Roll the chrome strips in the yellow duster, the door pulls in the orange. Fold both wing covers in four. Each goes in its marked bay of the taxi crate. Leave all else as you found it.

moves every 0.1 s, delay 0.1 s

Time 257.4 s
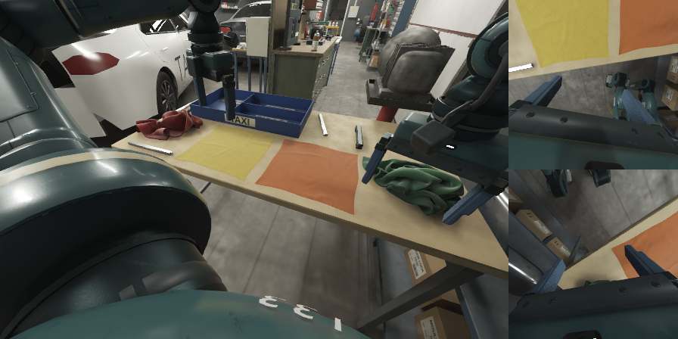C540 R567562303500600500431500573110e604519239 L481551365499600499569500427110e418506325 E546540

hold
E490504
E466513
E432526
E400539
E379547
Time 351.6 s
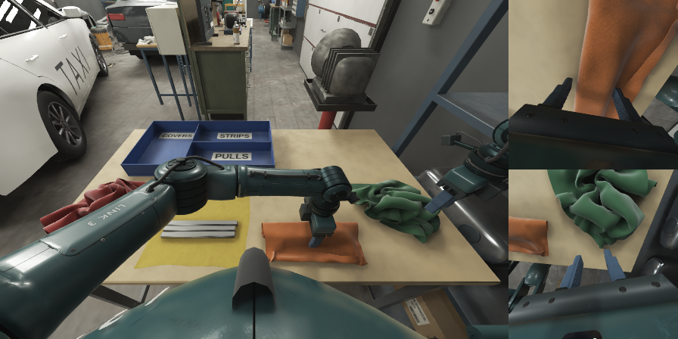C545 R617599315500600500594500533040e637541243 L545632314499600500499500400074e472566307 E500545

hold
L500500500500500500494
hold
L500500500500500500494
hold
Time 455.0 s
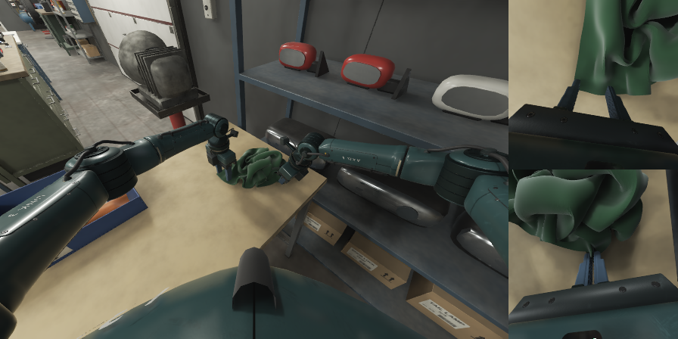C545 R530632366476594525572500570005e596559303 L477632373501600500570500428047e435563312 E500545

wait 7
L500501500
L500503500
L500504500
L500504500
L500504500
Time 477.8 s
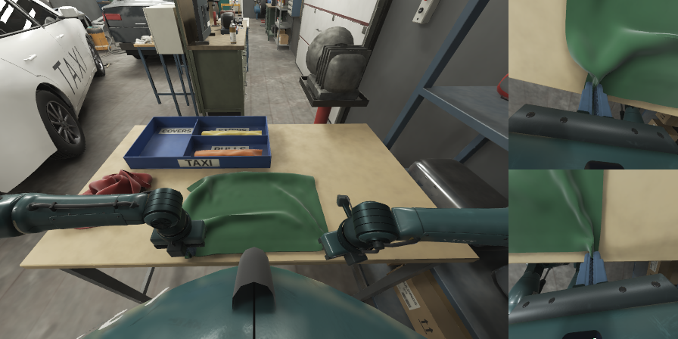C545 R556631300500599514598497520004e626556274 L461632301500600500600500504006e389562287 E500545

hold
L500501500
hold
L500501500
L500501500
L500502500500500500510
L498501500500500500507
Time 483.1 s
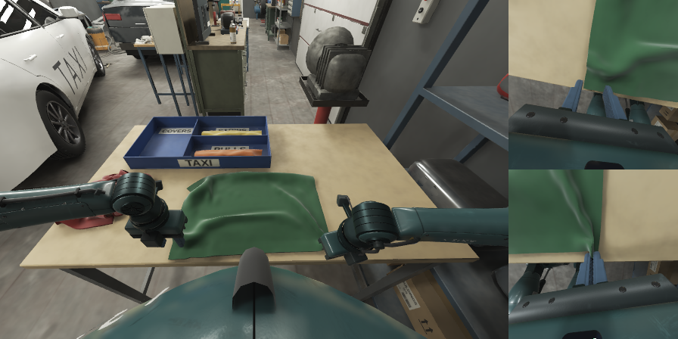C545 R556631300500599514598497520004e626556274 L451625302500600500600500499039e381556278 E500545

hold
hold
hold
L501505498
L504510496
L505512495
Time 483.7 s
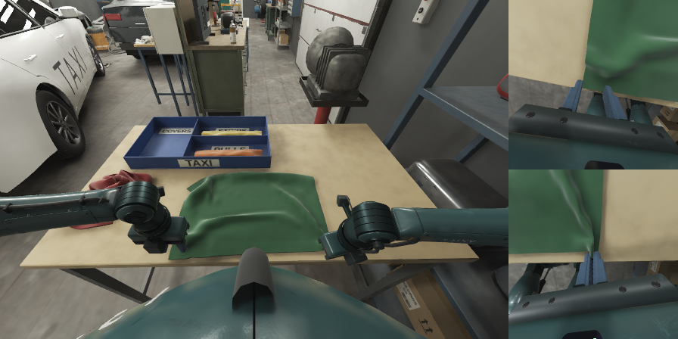C545 R556631300500599514598497520004e626556274 L452628300500600500600500499039e382558279 E500545

L505511496500499500500
L503507497
hold
hold
hold
L500501500
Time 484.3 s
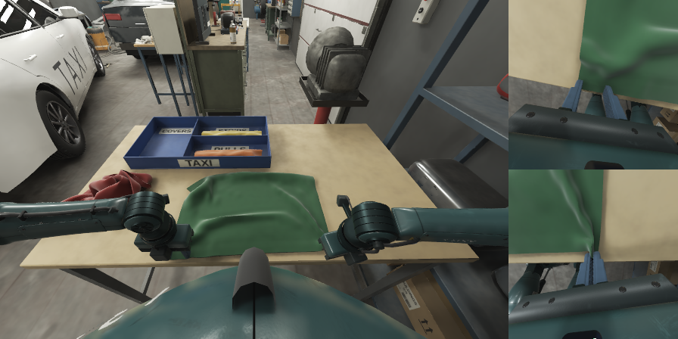C545 R556631300500599514598497520004e626556274 L453632299500600500600500500039e383560279 E500545

L500503500
L500504500
L500503500
L500503500
L500504500
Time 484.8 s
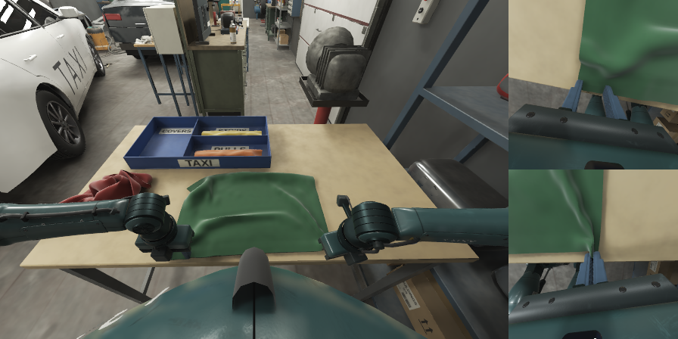C545 R556631300500599514598497520004e626556274 L453633299500600500600500500038e383560279 E500545

hold
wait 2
L500502500500500501496
hold
L501503500500500500492
L502503500
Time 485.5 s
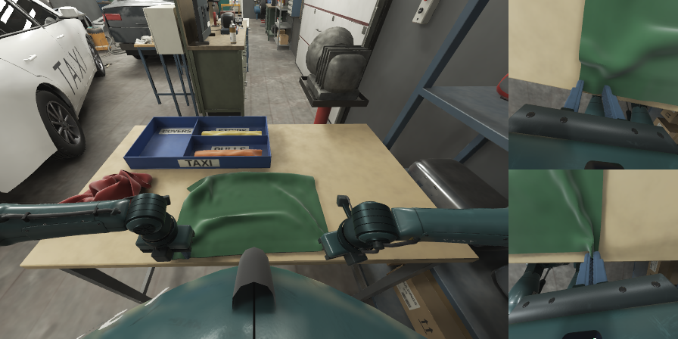C545 R556631300500599514598497520004e626556274 L453633299500600500600500500031e383560280 E500545

L502503500500500500495
L503503500
L502503500499500501495
L503503500
L502503500500500500494
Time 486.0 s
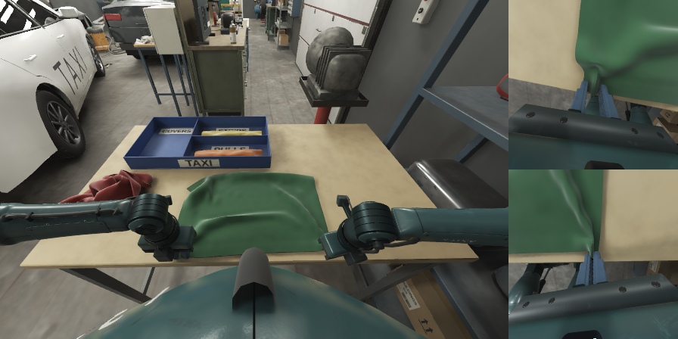C545 R556631300500599514598497520004e626556274 L455633299500600500600500500020e384561281 E500545

L502503500
L502503500500500500495
hold
L502503500500500500497
L503503500
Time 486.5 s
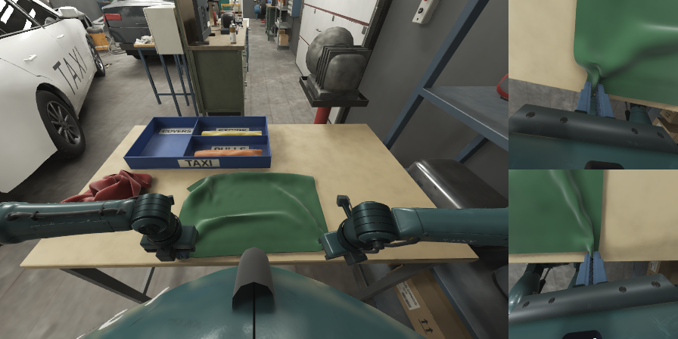C545 R556631300500599514598497520004e626556274 L456633299500600500600500500007e385562282 E500545

L503502500499500500497
L503503500
L503503500
L502503499500500500500
hold
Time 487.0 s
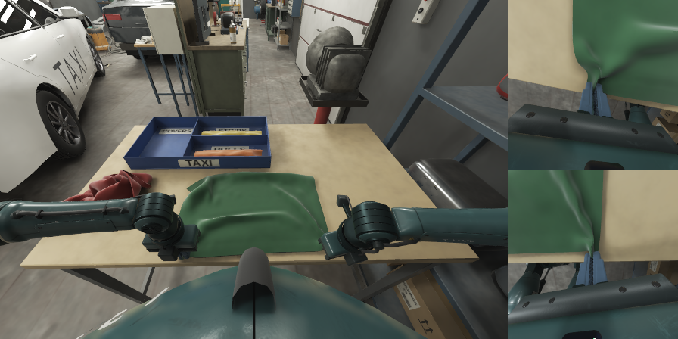C545 R556631300500599514598497520004e626556274 L457633299500600500600500500004e386562283 E500545

hold
L501502499
hold
hold
L500503500
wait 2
R500495502500501500500 L500498502
R500489504 L501491504501500500500
R500481508501501500500 L501482508502500500500
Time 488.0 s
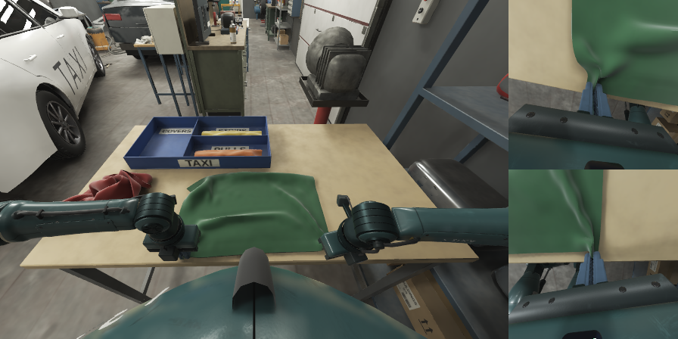C545 R556629300500599514598497520004e626555274 L457633299500600500600500500004e386561283 E500545

R500475510502501500500 L501475511502500500500
R500470512502502500500 L500469514503500500500
R500467513502502500500 L500465514503500500500
R500465514504502501500 L500463514503500500500
R500465515505502501500 L501462515503500500500
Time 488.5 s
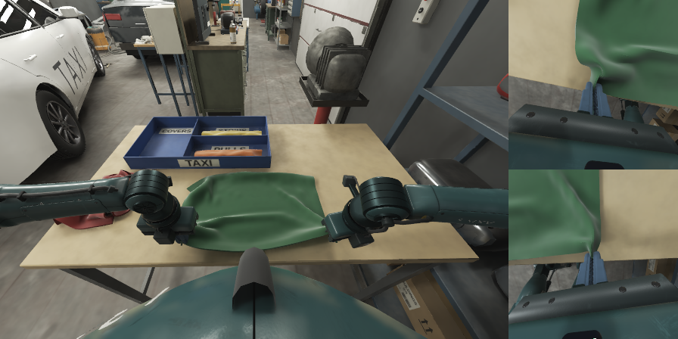C545 R556614306500598517599497517004e627549274 L458617306500600505600500500004e385555285 E500545

R500465515505501500500 L501463515504500500500
R499464515505501500500e500484503 L500463514504500500500e501481505
R499464515506501500500e500483503 L500463513503500500500
R500464515506501500500 L500462514503500500500
R500464514505501501500 L500463513504500500500
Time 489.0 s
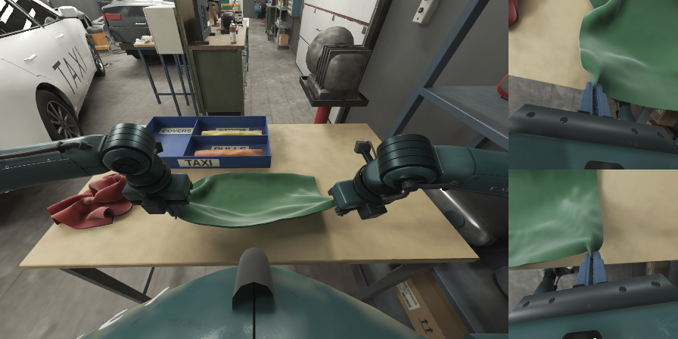C545 R556594314500596527599496514004e627540275 L458597314500599512600500500004e386545287 E500545

R500464512505501501500 L500463512504500500500
R500464510505501500500 L500462510504500500500
R500463507504501500500 L500461507504500500500
R500462504504501500500 L500461503503500500500
R500463501504500500500 L500462500503500500500
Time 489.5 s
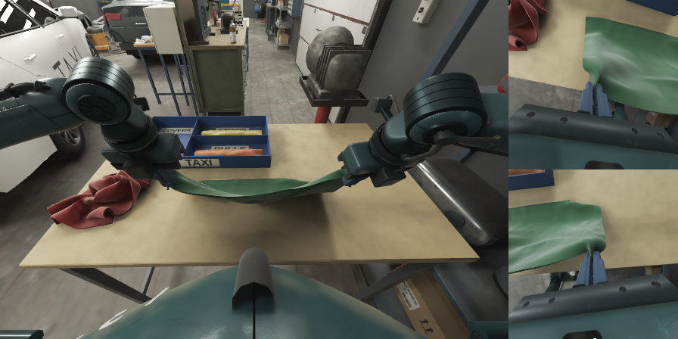C545 R556574319500594535599495513004e627534276 L458576319500598519600500500004e387537289 E500545

R500466500503500500500 L500465499503500500500e503481501
R500471499502500500500 L500469499503500500500
R500478499502500500500 L500477499502500500500
R500485500 L500484499e500488498
R500492501 L500492500501500500500
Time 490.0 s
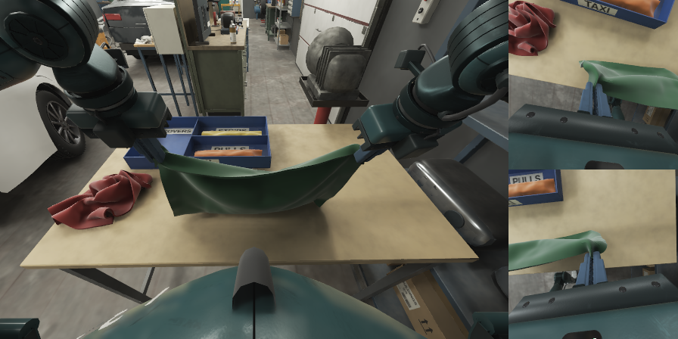C545 R556560319500592540599495513004e626529276 L458561319501597523600499500004e388531289 E500545

R500498500
hold
R500500500501500500500
hold
hold
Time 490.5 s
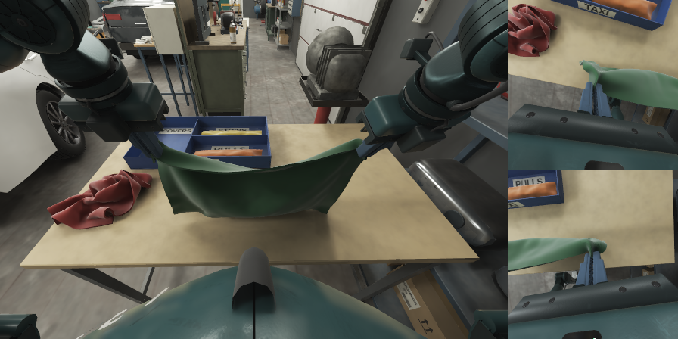C545 R556558319500591540599495513004e626528276 L458559319501597524600499500004e388529289 E500545

hold
R500497500e500494499 L500496500e501496501
R500490500e500487499 L500490500e501490501
R500482500e500481499 L500482500e500482500
R500477500e499478500 L500476500e501477500
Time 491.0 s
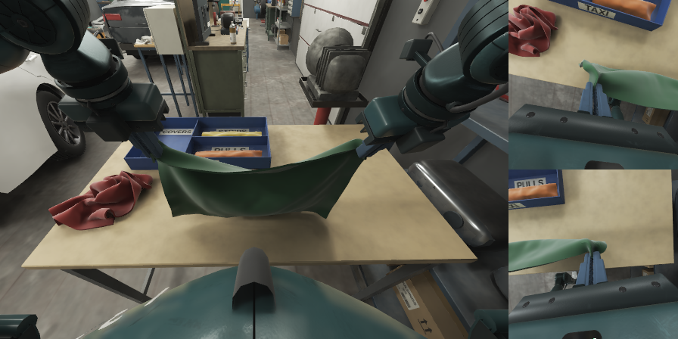C545 R556558319500591541599495513004e626527276 L458559319500597524600500500004e388528289 E500545

R500473500e499476501 L500473500e501476501
R500475500e499477501 L500475500e501477501
R500476500e500477500 L500476500e501476500
R500479500e500478500 L500479500e500478500
R500479500e500478500 L500479500e500478500
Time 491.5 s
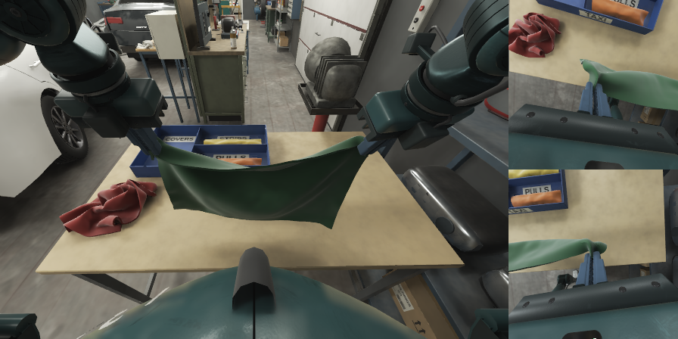C545 R556556319500591541599494513004e625526276 L458557319500597524600500500004e388527289 E500545

R500479500e500478500 L500479500e500478500
R501482500e501479499 L500482500e500479500
R501489500e501485499 L500489499e500486499
hold
hold
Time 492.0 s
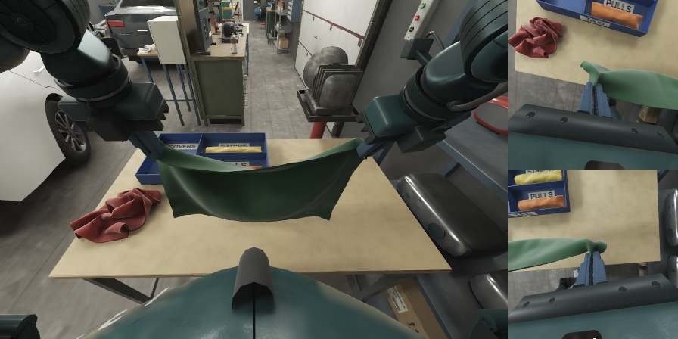C545 R556559319500591541599494513004e626528276 L458560319501597524600499500004e388529289 E500545

hold
hold
hold
hold
hold
